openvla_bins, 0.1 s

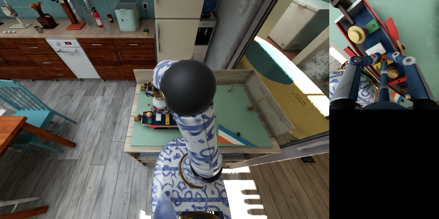R -27 10 716, -2 54 84, 87 -41 28, 12, tips 0 -16 146, 12 7 146, -11 6 146. Base. Head 0 57. Camera 1594, 0 -55 -84

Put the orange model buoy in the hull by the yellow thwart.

138 139 123 128 128 128 1 128 128 128 128 128 128 128 128 128 128 128 128 128 128
